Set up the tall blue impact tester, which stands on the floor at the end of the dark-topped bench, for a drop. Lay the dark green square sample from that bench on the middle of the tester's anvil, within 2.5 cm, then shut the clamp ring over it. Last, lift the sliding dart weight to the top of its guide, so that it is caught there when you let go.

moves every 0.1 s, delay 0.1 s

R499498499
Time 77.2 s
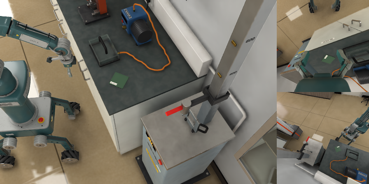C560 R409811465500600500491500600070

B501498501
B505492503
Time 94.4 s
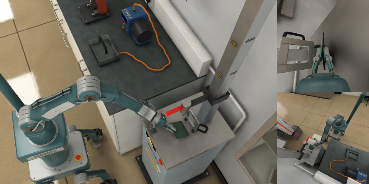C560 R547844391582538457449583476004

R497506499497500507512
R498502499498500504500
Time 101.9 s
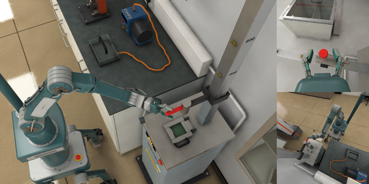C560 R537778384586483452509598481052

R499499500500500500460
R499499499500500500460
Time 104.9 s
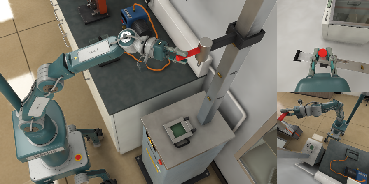C560 R536676384587483453509598481019

hold
R500501498500501500535
R500503498
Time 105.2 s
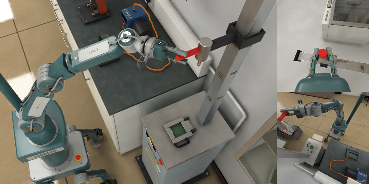C560 R536676384587483453509598481019

R499504498
R497504499
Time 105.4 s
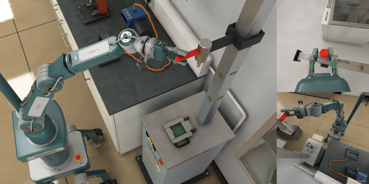C560 R536676384586483453509598481026

R496508502
R490506506
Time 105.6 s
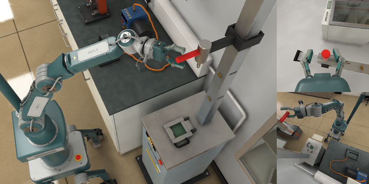C560 R536677384586483452509598481054

R482504509
R473506514
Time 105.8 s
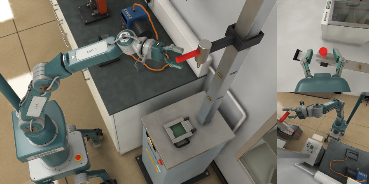C560 R534678385586483452509598481054

R466506518
R469505516
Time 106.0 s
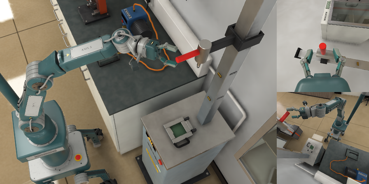C560 R528680388586483452509598481054

R477503512
R488501506
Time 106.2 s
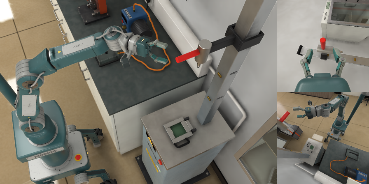C560 R522681391586483452509598481054

R496500500500500500500
hold
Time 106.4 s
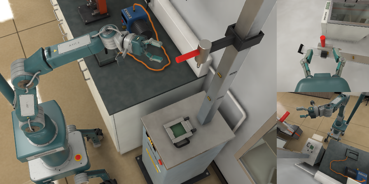C560 R518682394586483452509598481054

hold
R499498499
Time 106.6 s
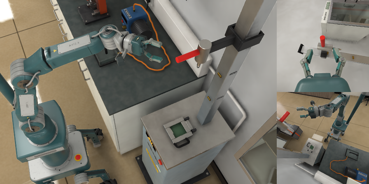C560 R518682394586483452509598481054

hold
hold
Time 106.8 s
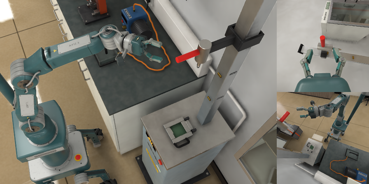C560 R518682394586483452509598481054

hold
hold
